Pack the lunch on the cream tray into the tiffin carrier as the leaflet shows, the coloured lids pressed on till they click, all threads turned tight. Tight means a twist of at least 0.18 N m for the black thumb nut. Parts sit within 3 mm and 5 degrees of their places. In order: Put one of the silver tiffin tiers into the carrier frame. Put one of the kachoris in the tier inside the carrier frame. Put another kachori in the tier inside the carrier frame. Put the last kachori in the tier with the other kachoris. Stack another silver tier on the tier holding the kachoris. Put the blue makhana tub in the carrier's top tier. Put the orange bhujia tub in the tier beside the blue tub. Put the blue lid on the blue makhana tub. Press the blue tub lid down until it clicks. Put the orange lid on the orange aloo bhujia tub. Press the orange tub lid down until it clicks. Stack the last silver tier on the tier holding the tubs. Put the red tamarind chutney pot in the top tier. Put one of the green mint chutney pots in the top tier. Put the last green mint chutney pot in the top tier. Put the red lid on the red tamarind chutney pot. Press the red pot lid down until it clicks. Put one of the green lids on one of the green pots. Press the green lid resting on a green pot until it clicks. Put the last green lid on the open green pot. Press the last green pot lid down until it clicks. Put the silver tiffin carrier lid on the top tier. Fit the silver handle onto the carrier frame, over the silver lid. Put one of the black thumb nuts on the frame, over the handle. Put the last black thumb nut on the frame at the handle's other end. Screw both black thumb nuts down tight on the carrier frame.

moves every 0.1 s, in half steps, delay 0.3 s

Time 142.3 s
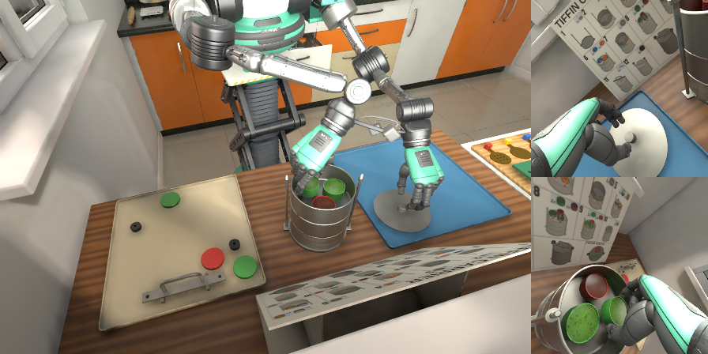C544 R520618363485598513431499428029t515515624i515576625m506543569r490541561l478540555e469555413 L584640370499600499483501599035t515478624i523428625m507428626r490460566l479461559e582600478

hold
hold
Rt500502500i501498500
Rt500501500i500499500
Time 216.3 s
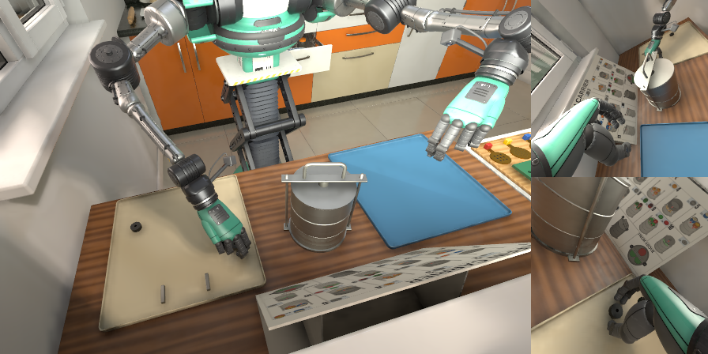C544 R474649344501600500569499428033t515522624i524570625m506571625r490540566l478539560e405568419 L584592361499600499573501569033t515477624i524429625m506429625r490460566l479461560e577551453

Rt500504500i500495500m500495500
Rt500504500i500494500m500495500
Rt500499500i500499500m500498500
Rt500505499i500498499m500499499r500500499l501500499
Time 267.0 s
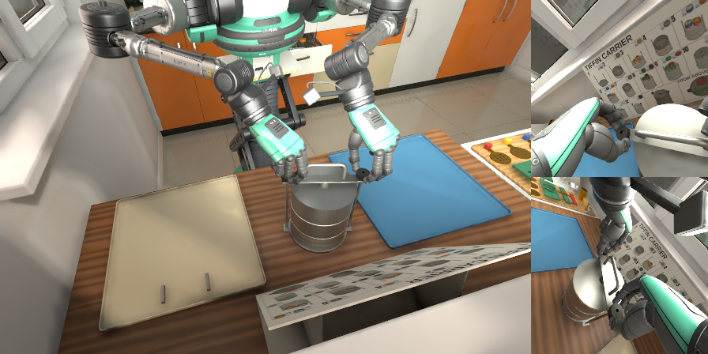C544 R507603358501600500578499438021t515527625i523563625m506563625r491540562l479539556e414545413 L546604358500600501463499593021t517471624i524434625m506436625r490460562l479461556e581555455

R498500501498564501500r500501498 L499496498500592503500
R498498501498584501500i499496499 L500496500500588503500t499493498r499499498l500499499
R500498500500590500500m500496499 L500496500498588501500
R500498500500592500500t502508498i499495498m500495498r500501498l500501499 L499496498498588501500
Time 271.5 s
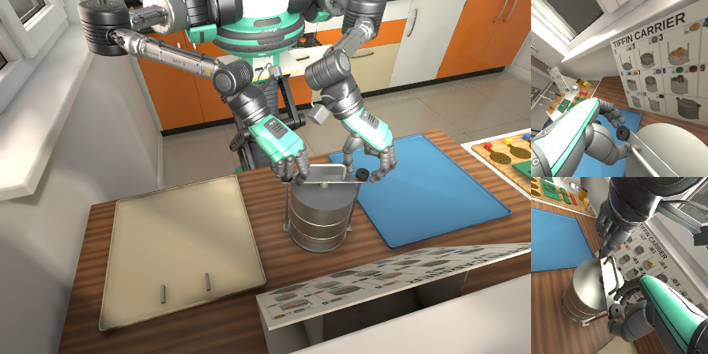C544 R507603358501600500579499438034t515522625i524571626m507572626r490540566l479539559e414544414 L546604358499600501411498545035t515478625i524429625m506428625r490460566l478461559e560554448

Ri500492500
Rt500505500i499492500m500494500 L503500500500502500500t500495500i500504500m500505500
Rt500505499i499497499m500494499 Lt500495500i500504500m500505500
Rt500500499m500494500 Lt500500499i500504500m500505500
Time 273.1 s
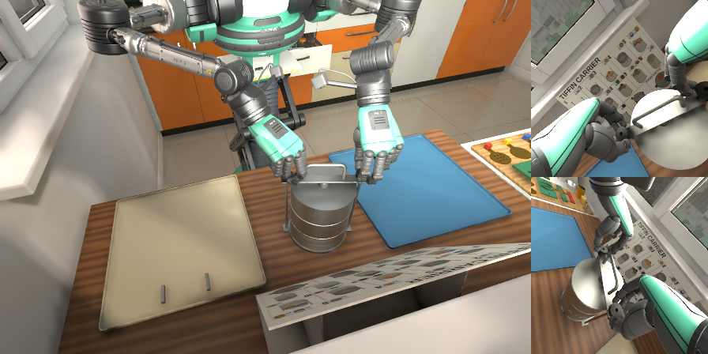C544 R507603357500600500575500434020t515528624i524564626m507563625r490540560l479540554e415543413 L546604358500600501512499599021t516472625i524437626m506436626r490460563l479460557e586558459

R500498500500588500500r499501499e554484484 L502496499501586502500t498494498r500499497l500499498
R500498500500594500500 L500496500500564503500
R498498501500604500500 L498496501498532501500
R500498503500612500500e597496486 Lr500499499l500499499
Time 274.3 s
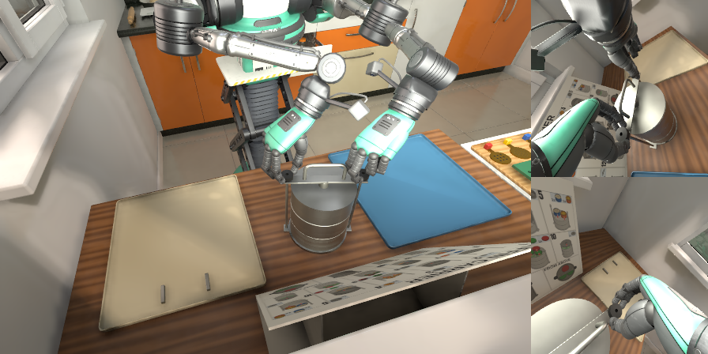C544 R507603358500600501408501460020t514527625i524562626m507562625r490542557l478541552e457544409 L546604358500600500582501558021t515473624i524438626m506436625r490458558l478458553e574559452

R498498501500498500500t501504499i499497499 Lt499497499i500501499m500502499
R498498501500496500500t499500500i500500499m501500500 L500496503500498500500t501500500i500499500m500499500
R500498500t500499500i500501500m501501500 L500496500500496500500t500501500
R502498499500498500500t500498500i500502500m501502500 L502496499t500502500i500498500m500498500
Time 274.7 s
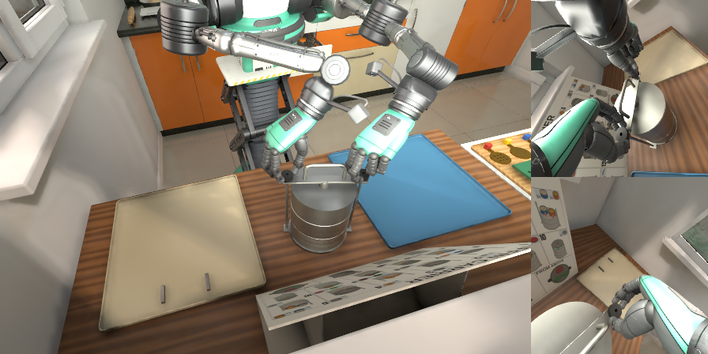C544 R507603358500600500408500461020t515527625i524563627m506562625r490542557l478541552e456544409 L546604358500600499582501558021t515473624i524438626m506436625r490458558l478458553e574559452

R502498499500470500500t500498500i500502500m500503500 L502498499t500502500i500497500m500498500
R502500499500428500500t500497500i500503500m500504500 L502500499t500503500i500496500m500496500
R500500500500398500500t500495500i499508499m500508500r500500502l501498502e407476496 Lt500504500i500492500m500495500r500501503l500502502
R498500501500388500500t501497499i499506499m500508499r500497504l501498503 Lt500502500i500494500r500501504l500501504
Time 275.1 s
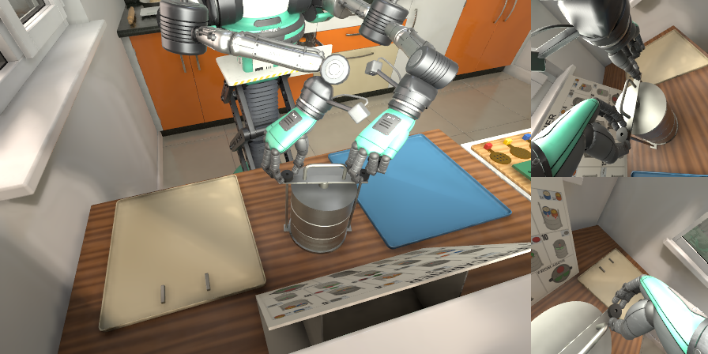C544 R507603358500600500409500458024t515525625i524565627m507564625r490542557l478541552e455544409 L546603358500600499581501559024t515475624i524436625m506435625r490458558l478458553e574559452

R498498501500388500500m500505500r500498506l501498504e398486508 Lm500497500
R501500502499388498500t500501500m500501500r500500504l500499505 Ll500500503
R501500502500394497500r500500504 L502500499500478500500r500500502
R500500500500404497500r500500502l500500503e424508518 L500502500500444500500l500500502e562506529
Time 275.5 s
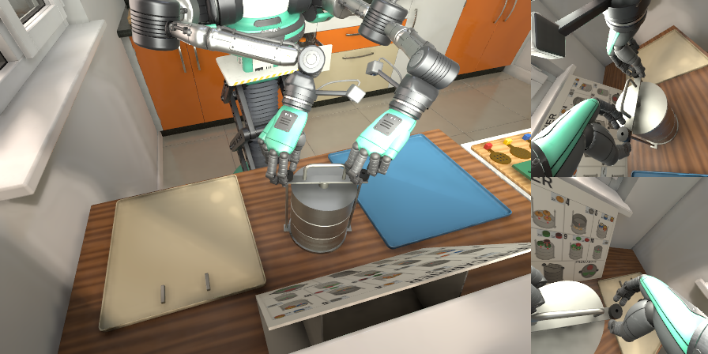C544 R507603358499600500461500408035t515521625i524572626m507572625r490541560l479540554e435540409 L546603357500600500581501559034t515478624i524429626m506429625r490459561l478460555e574559452

R500500500499412498500r500500502 L501500502500422500500r500500502
R500498500499414498500i500499500r500500502e457506514 L500500503498416501500r500500502l501500501
R500498500502416499500 L498500501498416501500
R499498496500430497500 L498500501500414500500r500500502l501501501
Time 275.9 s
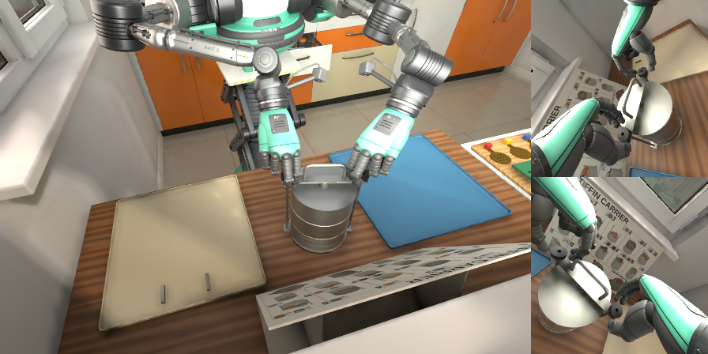C544 R507603358500600500533500406035t515522625i523572625m507572625r490540565l478539559e419541412 L546604357500600500563500578034t515478624i524428626m506428625r490459563l478460558e583559457

R499500496500462497500 L497500500501404502500
L499498498501396502500
L500498500500390500500
L500498500500388500500
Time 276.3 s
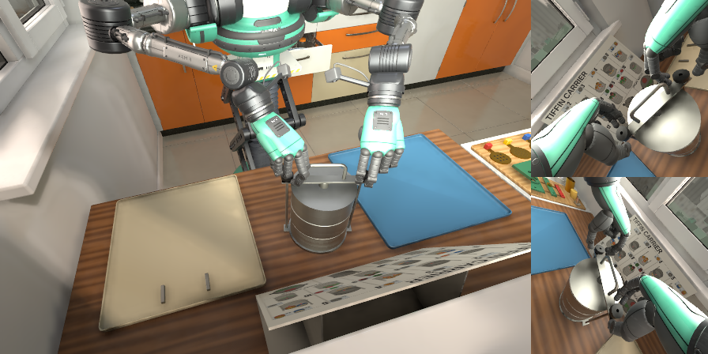C544 R507603358501600499577499436034t515522625i523571625m507572625r490540566l479539559e414544413 L546604358501600500506500600034t515478624i524428626m506428625r490459565l479460559e585556458

L498500501500386500500
L497500503501400502500
L498500504503440500500
hold
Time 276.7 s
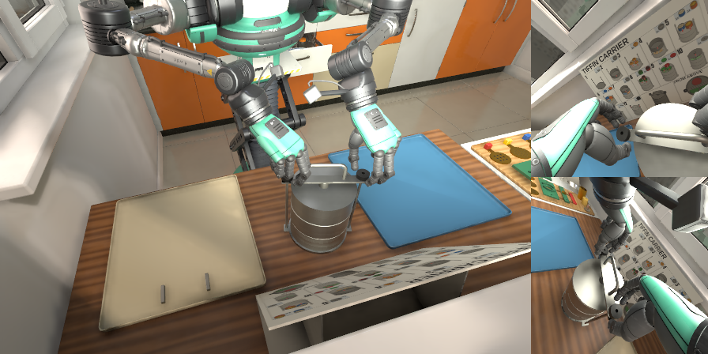C544 R507603357501600499578499437034t515522625i523571625m507572625r490540566l479539559e414544413 L546604357499600501433499575034t515478624i524428626m506428625r490459566l479461559e569554450

hold
L500500503500500500500
L498500501
hold
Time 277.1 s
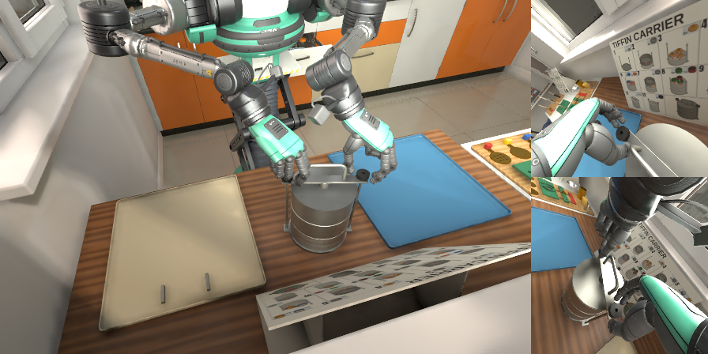C544 R507603357501600499578499437034t515522625i523571625m507572625r490540566l479539559e414544413 L546604358499600501411498546034t515478624i524428626m506428625r490459566l479461559e560554448

Rt500505500i500496500m500496500 Lt500496500i500505500m500504500
R500500503500502500500t500506500i500495500m500495500 L500500500500504500500t500495500i500506500m500505500
R500500503t500506500i500495500 L502500499m500505500
R498500501500502500500t500501500i500495500m500495500 L502500499499502498500t500496500i500506500m500505500
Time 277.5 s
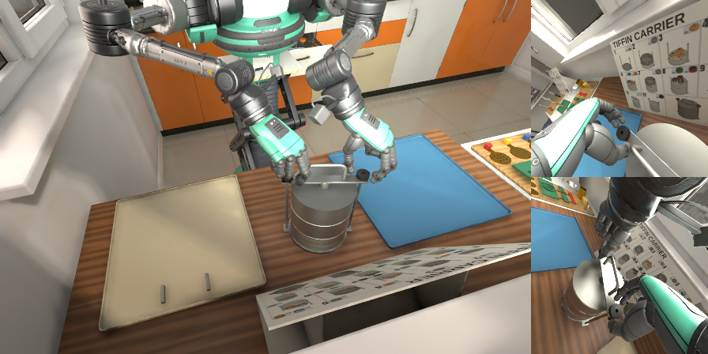C544 R507603357501600499578499437034t515522625i523571625m507572625r490540566l479539559e414544413 L546604358499600501411498545034t515478624i524429626m506428625r490459566l479461559e560554448

Ri500495500m500495500 Lt500496500i500506500m500505500
Ri500495500m500495500 Lt500496500i500504500m500505500
Rt501503499i500499500m499500500 Lt500498499i499502499m500501499
Rt501509498i500498499m499499499r500500499 Lt500493498i499504498m500502498r500500498l500500498
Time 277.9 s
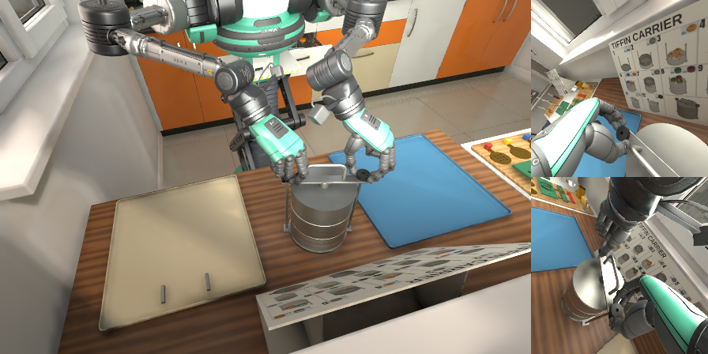C544 R507603358501600499577499436024t514527625i524565626m507566625r490540566l479539559e414544414 L546604357499600501412499547023t515473624i524435626m506435626r490459566l479461559e560554448

Rt501511498i499497499m500498499r500500497l501500497 L498500501500514500500t501492498r500500497
Rm500497499 L500498500500554500500i499505499m500503499l501500497e569496518
Rt500508498i499495499r500500497 L500498500500592500500m500504499r500500497
Rr500500497l501500498 L501498502500610500500r500500497l501499498
Rl500500498 L500498503500614500500l500500498e588508539
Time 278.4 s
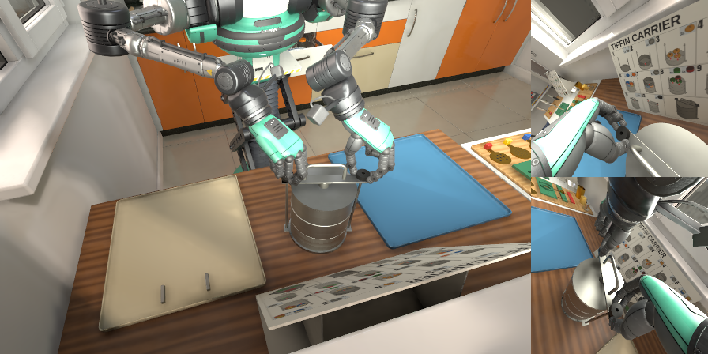C544 R507603358501600500577499436021t515528625i524564626m506564625r490540564l479539558e414544414 L546605357500600501416499554021t515471624i524436625m506435625r490459564l479461558e566554449

Rr500500497l500500498 L498498501500614500500t499493498r499500497l500500498
R500498500500510500500e503490500 L498498501500608500500e540508524
R500500500501540502500r500501497l500501498 L498496501498598501500i499506498r500499498l500499498
R498500501500568500500e516492495 L498496501498588501500
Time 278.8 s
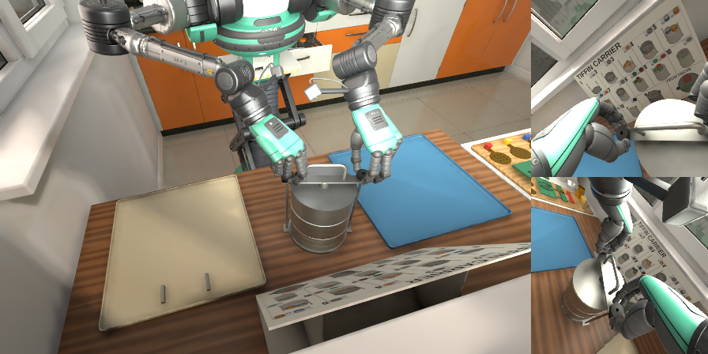C544 R507603358501600500577499436021t515528624i524564626m506564625r490540561l479539555e414544414 L546604358501600501479499598021t516471624i524436626m506436625r491459561l479460555e584556457

R498498501500582500500 L500496500500584503500
R500498500500584500500 L500496500501582502500i499505499r499499499l500499499
R500498500498582501500t502508498m500496498r500501499l500501499 L500494500500580500500
R498498501498590501500 L498494501498558501500
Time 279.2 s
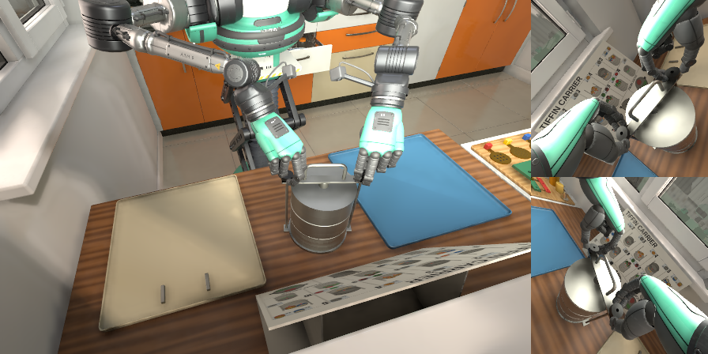C544 R507603358501600500552499414021t513528624i524563626m506565625r490541558l479540553e417542413 L546604358500600500546500589021t515472624i524436626m506436625r490459558l479459553e584559458

R498498501501604502500e589494482 L498496501498528501500
R501498502501612502500e607492485
R501496502501614502500e607500492
R498496501500614500500
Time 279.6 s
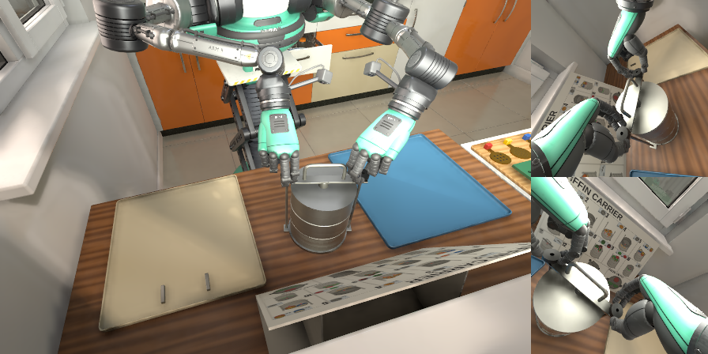C544 R507603358500600500490500400021t514528624i524563626m506564625r490542557l478541552e431541409 L546604357499600500582501558021t516472624i524436626m506436625r490458558l478459552e573558452

R498496501500612500500e605520505 L498494501
R498496504501580502500
R498496504501536502500
R497496503500508500500
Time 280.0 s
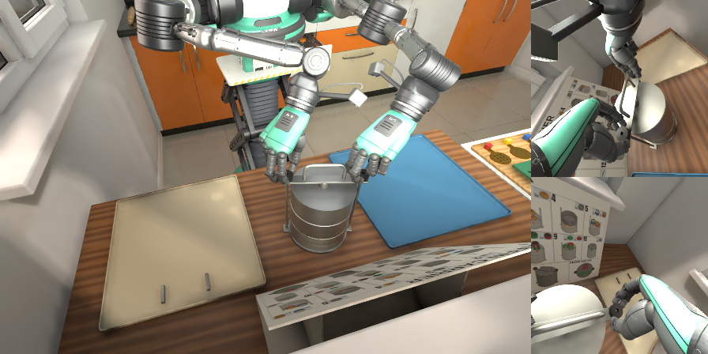C544 R507603358501600500420501440021t514528624i524563626m506564625r490542557l478541552e453543409 L546604357499600500582501557021t516472624i524436626m506436625r490458558l478459552e573559452

hold
R498496501t503508499i499497499m500497499 Lt499494499m500503499
R500496500500498500500t501504500i500499500m500499500 L500496503500498500500t499497500i500502500m500501500
R500496500500496500500t499500500i500501500m500501500 L500496503500496500500t500501500i500499500m500499500
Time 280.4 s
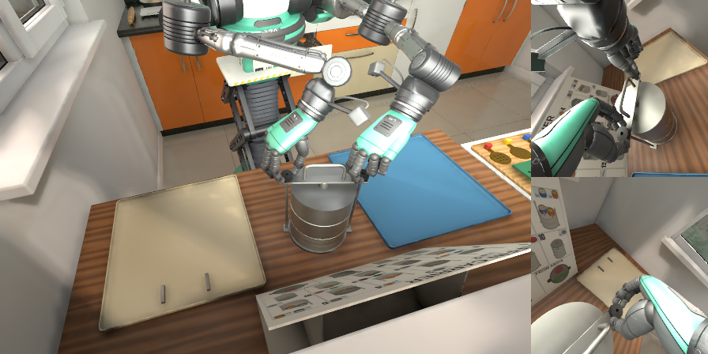C544 R507603358500600501407500463021t514528624i524563626m506564625r490542557l478541552e457544409 L546604357499600500582501557021t516472624i524436626m506436625r490458558l478459552e573559452

R498498501t500499500 L498496501
R497500503500496500500t500498500i500502500m500502500 L499498498499498498500t500502500i500498500m500498500
R498502501500466500500t500498500i500503500m500503500 Lt500502500i500498500m500498500
R500500500500424500500t500496499i500504500m500504500 L500500500500500500500t500504500i500496500m500496500
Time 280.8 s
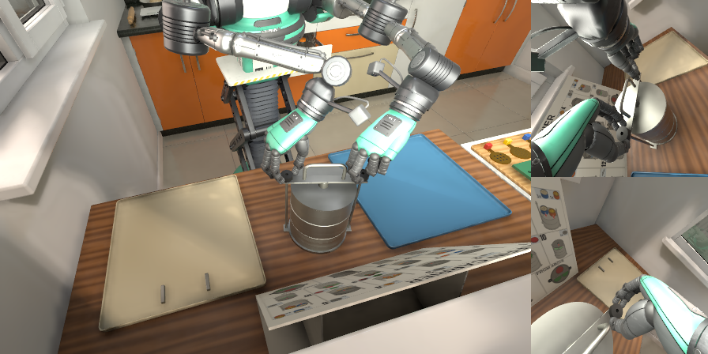C544 R507603358500600501408500461023t513526625i524564626m506565625r490542557l478541552e457544409 L546604357499600500581501558023t515473625i524435626m506435626r490458558l478459552e574559452

R500500500500396500500t500496499i500507500m500505500r500500503l501498502e405472497 Lt500505500i500494500m500495500r500500502l500501502
R500498503500388500500t501498500i500505500r500499504l501498505 Lt500503500l501502505
R500498503499386498500l500499505 Lt500501500r500501506
R501500502500388497500l500500503e396498515 Li500500499l500500503
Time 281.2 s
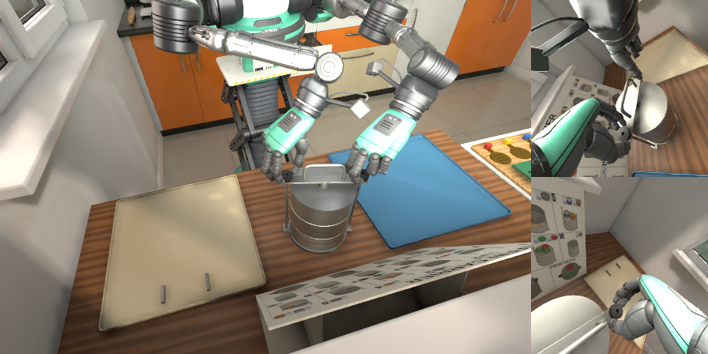C544 R507603358500600501428500431030t514523624i524567626m506568625r490542557l478541552e445541408 L546604357499600499581501559029t515476624i524432626m506432626r490458558l478459552e574559452

R500500500500396497500r500500502l500500502 L500500500500476500500r500501504l500500502
R500498500499406498500l500500502 L500500500500442500500r500501503l500500502e565504529
R501500502499414498500r500500502 L501502502500422500500r500500502l501501502
R501498502502416499500r500500502l500500502e462502513 L500500503500418500500r500500502
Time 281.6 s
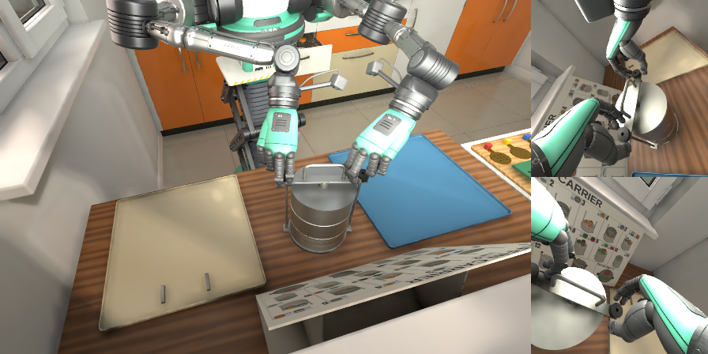C544 R507603358500600500501500400035t514522625i524571626m506571625r490541561l478539557e425540411 L546604357499600500580501560034t515478624i524429626m506429626r490459563l478460557e576559453

R499498498502416499500 L498498501500418500500
R499496496500430497500r500500502 L498498501500412500500
R499500496499462496500 L497500500498404501500
R500500497500488497500 L499500498498396501500
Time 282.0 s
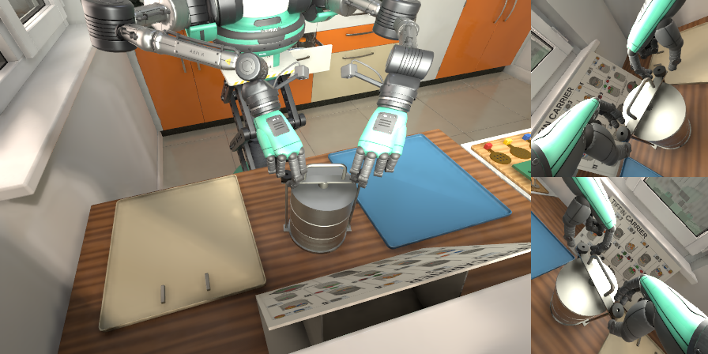C544 R507603358499600500561500420035t515522625i524571626m506571625r490541564l478539559e415541413 L546604357500600500537500593034t515478624i524429625m506429626r490460566l479461559e586557458

L500498500501390502500
L500498500501386502500
L498498501500386500500
L497500503502400499500
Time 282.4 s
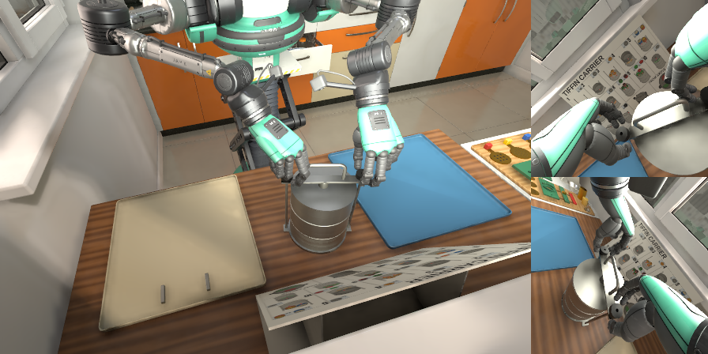C544 R507603358501600499578499438035t515522625i524571626m506571625r490541565l478539559e414544414 L546604357500600500469500595034t515478624i524429625m506429626r490460566l479461559e580553454

L498500504503440500500
hold
hold
hold
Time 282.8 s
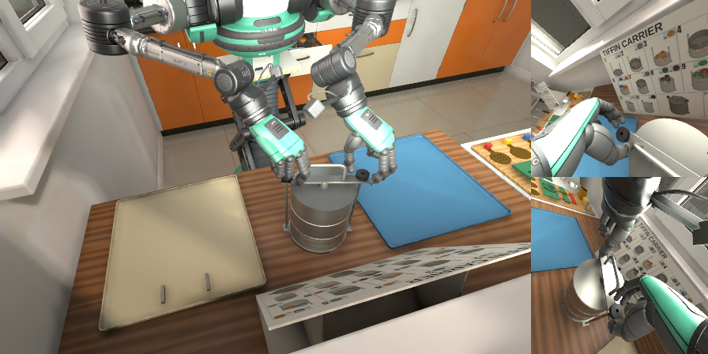C544 R507603357501600500578499438035t515522625i524571626m506571625r490541566l478539560e414544413 L546604357499600500413499549034t515478624i524429625m506429626r490460566l479461559e560554448

hold
R497498500500502500500t500503500i500497500m500499500 L498500501500502500500t500498500i500501500m500502500
R496498501500504500500t500507500i500493500m500495500 L500500500499504498500t500495500i500504500m500506500
Lt500495500
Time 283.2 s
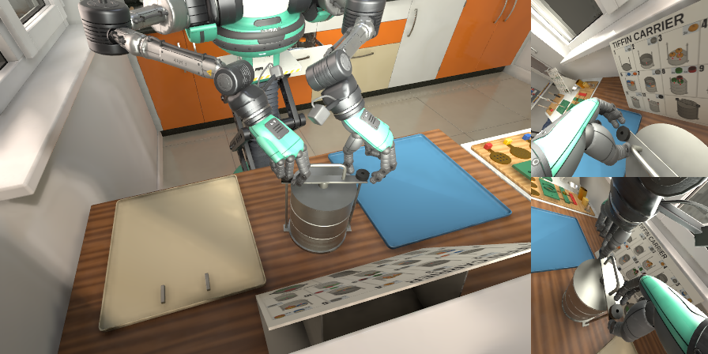C544 R507603358501600500578499438035t515522625i524571626m506571625r490541566l478539560e414544414 L546604358499600501411498546034t515478624i524429625m506429626r490460566l479461559e559554448

Rt500506500i500493500m500495500 Lt500495500i500505500m500506499
Rt500505499i500498499m500495500 Lt500495500i500505500m500506499
Rt500500499m500495500 Lt499500500m500506500
R500500500m500498500 Li500505500m500501500
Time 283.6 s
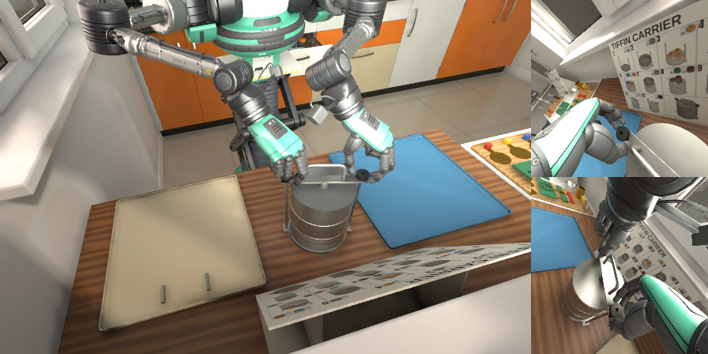C544 R507603358501600500577499436024t515528625i524566626m506567625r490541566l478539560e414543414 L546604358499600501412499547026t515474625i524432625m506434626r490460566l479461559e560554448

Rt501506499i499494499m500499499 L498498501500508500500t500498499i499500500m500501499
Rt501508499r500500497l501500497 L498500501500546500500t500492498i499501499m500503498r500500499e560494513
Rt501507499i499495500 L498500501500586500500t501489498i499502499m500505498r500500497l500500497
L501498502500608500500t500491498i500504499l501500497
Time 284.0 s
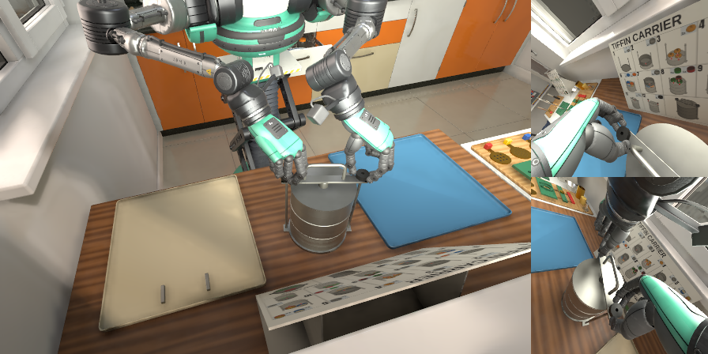C544 R507603358501600500577499436023t514527624i524565625m506564626r490541566l478539560e414543414 L546604358499600501412499548023t515474625i524437626m506436626r490460566l479461559e561554448

Rt500506499i499495499r499500497l500501498 L500498500500612500500r500500497e590506540
Rm500498499e504490499 L500498500500612500500t499493498r500500497l501499497
R500500500500504500500t501507498l500501498 L498496501500608500500
R498500501500530503500r500501498l500501498 L500496500498598501500e524514517
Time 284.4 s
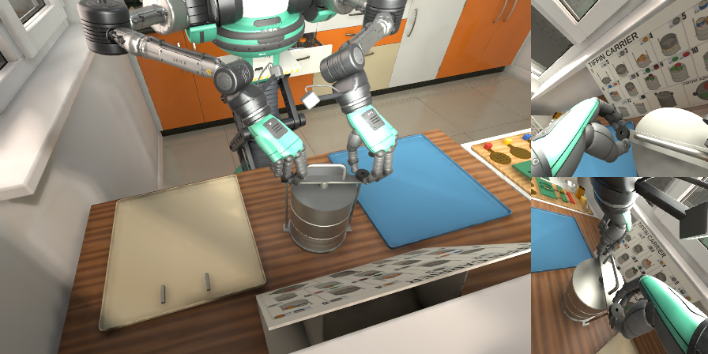C544 R507603358501600500577499436021t515529625i524565626m506565625r491541563l479539557e414544414 L546604358500600501456499590021t516472624i524436625m506436625r490460564l479461557e581554455

R498500501500562503500t501508498e516494495 L500496500498590501500r500499497l500500498
R500498500500580500500i500495499 L500496500500584503500
R500498500499582498500t502508498i499494498m500498499r500501499 L499496498500582503500
R500498500498580501500r500501499l501500499 L499494498498580501500r500499498l500499499
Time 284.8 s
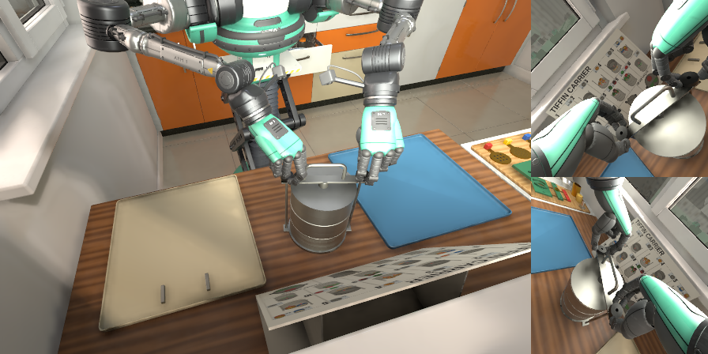C544 R507603358500600500567500426021t514529624i524565626m507564625r490541560l478541554e416541413 L546604358501600500528499596021t516472624i524436625m506436626r490460561l479460555e586556459

R500498500500584500500r500501498e564484484 L498494501498566501500
R500498500500596500500i499495499l500500499 L498496501500538500500
R498498501501608502500t504509498
R500498503501614502500e606504488 L500496503499502498500
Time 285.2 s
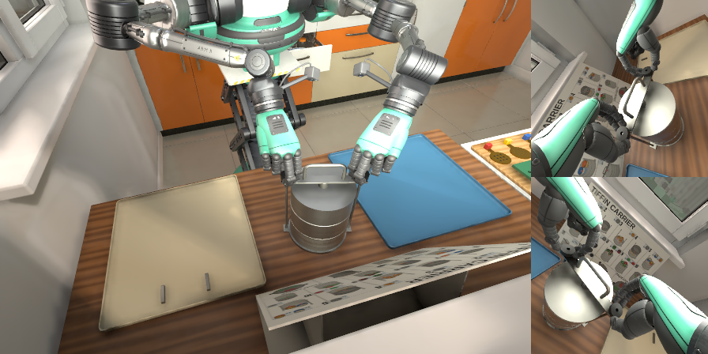C544 R507603358500600500515500401020t513529624i524564626m507564624r490542559l478541553e425539411 L546604357499600500576501565021t516472624i524437625m506436626r490459558l479460553e575558453

R503498503501614502500
R501496502500614500500
R500498503500596500500
R498498504503554500500
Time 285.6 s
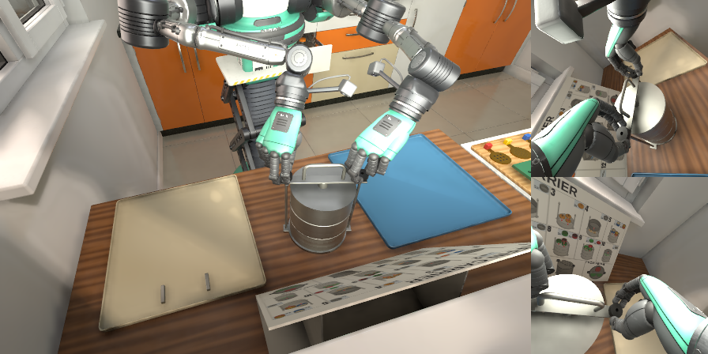C544 R506603358500600500441500419021t514528624i524564626m507564624r490543557l478541553e445540408 L546604357499600500582501557021t516472624i524437625m506436626r490458558l478459552e574558452

R498496504503518500500
hold
R500498503
Rt501505499i499496499m500499500 Lt499495499i499502499m500503499
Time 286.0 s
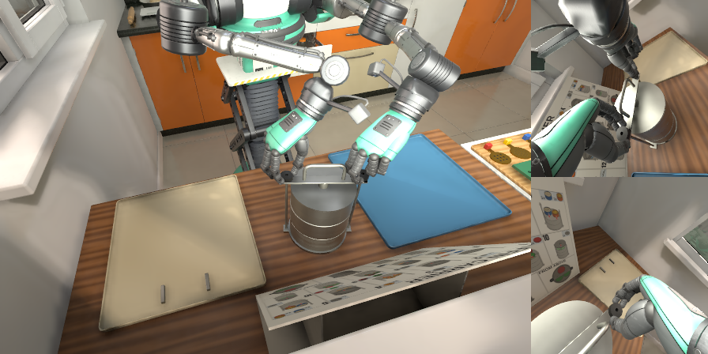C544 R507603358500600501408500462021t514529624i524564626m507564624r490543557l478541553e457544409 L546604357499600500582501557021t516472624i524437625m506436626r490458558l478459552e574558452

R500498503500496500500t500501500i500499500m500499500 L498496501500498500500t500499500i500501500m500501500
R498498501t500499500i500501500m500501500 L498496501500496500500t500501500i500499500m500499500
R500498500t500498500i500502500m500502500 L500496500t500501500i500498500m500498500
R499498498499482498500t500498500i500502500m500503500e486486499 L500498500t500502500i500497500m500498500
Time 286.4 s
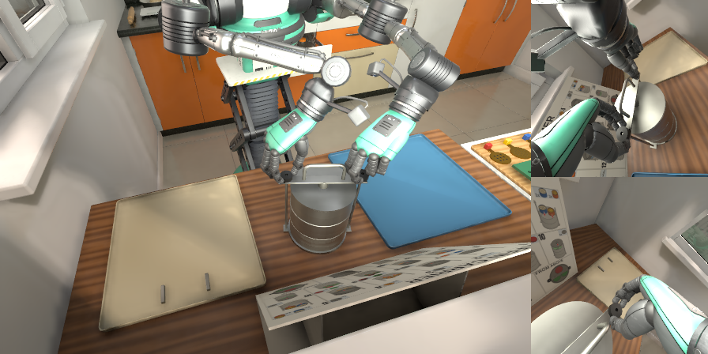C544 R507603358500600501408500461021t514528624i524565626m507564625r490543557l478541553e457544409 L546604357499600500582501557022t516473624i524437625m506436626r490458558l478459552e574558452

R499498498499440498500t500498500i500503500m500503500 Lt500503500i500497500m500497500
R499498498500404500500t500495500i500506499m500506500r500500502l500500502 Lt500505500i500494500m500494500r500500502l500500502
R498500501500390500500m500504500r500498503l501499504e399480500 Lt500503500m500495499r500500504l501502503
R498500501500388500500t501497500i500503500m500503501r500499503l500500503 Lt499501500r500501503l500502505
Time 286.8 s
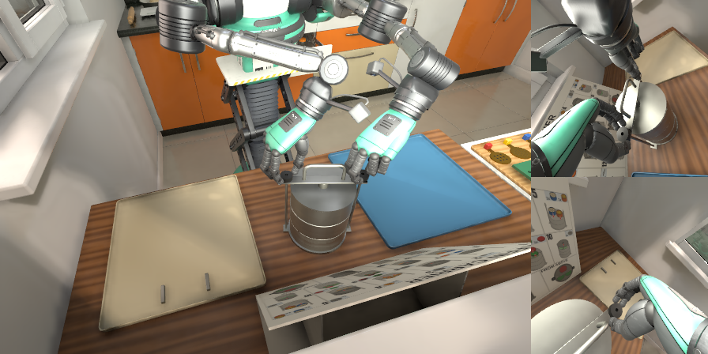C544 R507603357500600500417501444026t514526625i524567626m507567625r490543557l478541553e452542409 L546603357499600500581501558026t516475625i524434625m506434626r490458558l478459552e573558452

R501498502500386500500l500500503e395492514
R501500502499392498500i499499500r500500502l500500502 L502500499500488500500r500500502l500500504
R500498500499404498500 L502500499499456498500r500500502l501500502
R500498500499414498500r500500502e439508517 L501500502499432498500l501500502e572498534
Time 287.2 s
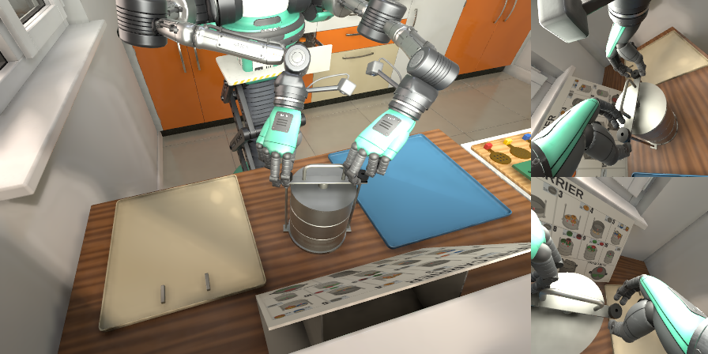C544 R506603358499600500484500401035t515522624i524572626m507571625r490541561l478540556e431539409 L545604357499600500581501558034t515478625i524429625m506429625r490459561l478461557e573558452

R500498500500418497500r500500502l500500501 L500500503500422500500r500500502
R500498500500418497500r500500502 L500498503500418503500r500500502
R499500498502420499500r500500502 L496502501500416503500e516492510
R499500496500444497500r500500502 L497500500500406500500r500500502e493500495
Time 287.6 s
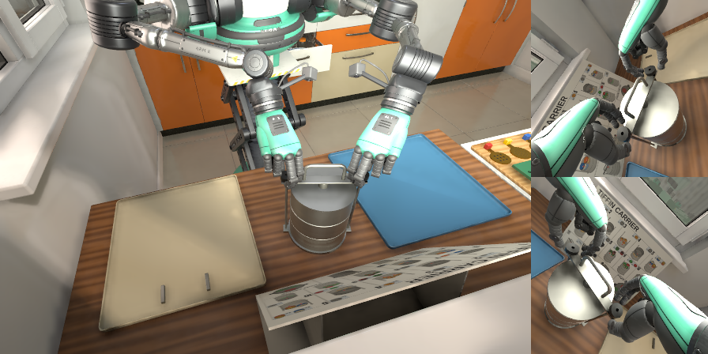C544 R507603358500600499548500412034t515522624i523571625m507571625r490541563l478540558e417541413 L546604357501600500551500586034t515478625i524429625m506429625r490459563l479461559e584557457

Rl501499501 L499500498501394502500r500501501
Rr500499501 L500498500500388500500r500501501
R500496500500500500500r500499501 L500498500500386500500
L498498501500388500500e401488457
